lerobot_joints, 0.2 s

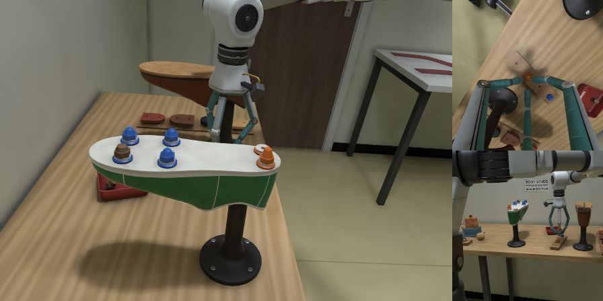R joints 91 67 -101 87 -90 77 -160, 534 -395 77, 0 0 -100, 100 1 0, 26, tips 0 -20 200, 17 9 200, -17 10 199. Torso joints 331. Camera 663 265 477, -17 -84 -51, -98 15 9
{"j1.pos": 91.4, "j2.pos": 66.7, "j3.pos": -101.0, "j4.pos": 86.9, "j5.pos": -90.2, "j6.pos": 77.3, "j7.pos": -160.1, "grip.pos": 15, "thumb_x.pos": 0.0, "thumb_y.pos": -19.8, "thumb_z.pos": 199.6, "index_x.pos": 17.0, "index_y.pos": 9.4, "index_z.pos": 200.0, "middle_x.pos": -17.1, "middle_y.pos": 9.7, "middle_z.pos": 199.2, "t1.pos": 330.9}

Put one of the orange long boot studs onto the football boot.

{"j1.pos": 90.5, "j2.pos": 66.3, "j3.pos": -101.2, "j4.pos": 86.8, "j5.pos": -90.5, "j6.pos": 76.3, "j7.pos": -159.8, "grip.pos": 15, "thumb_x.pos": 0.0, "thumb_y.pos": -19.5, "thumb_z.pos": 199.6, "index_x.pos": 17.0, "index_y.pos": 9.5, "index_z.pos": 199.9, "middle_x.pos": -17.2, "middle_y.pos": 9.8, "middle_z.pos": 199.1, "t1.pos": 330.9}
